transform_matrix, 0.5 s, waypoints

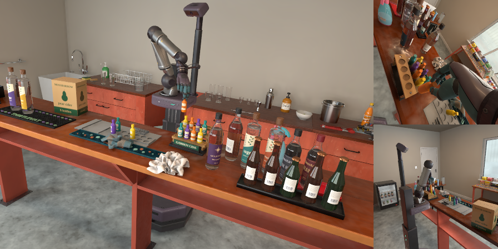R 413 274 274, 0 -1 -100, 82 58 0, 10, tips 15 34 124, 24 58 126, 6 59 125, -10 42 57, -22 42 52. Base. Camera 1826 819 674, -88 -32 -35, -37 92 9
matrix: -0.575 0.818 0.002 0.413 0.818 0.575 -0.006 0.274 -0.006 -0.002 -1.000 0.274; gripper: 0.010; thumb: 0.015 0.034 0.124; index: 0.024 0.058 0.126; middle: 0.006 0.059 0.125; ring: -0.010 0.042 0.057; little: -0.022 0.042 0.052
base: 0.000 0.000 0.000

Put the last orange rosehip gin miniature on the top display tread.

matrix: -0.573 0.819 0.002 0.392 0.819 0.573 -0.004 0.315 -0.004 -0.001 -1.000 0.225; gripper: 0.000; thumb: 0.016 0.043 0.122; index: 0.023 0.054 0.124; middle: 0.006 0.056 0.124; ring: -0.011 0.042 0.057; little: -0.021 0.041 0.052
base: 0.000 0.001 0.000
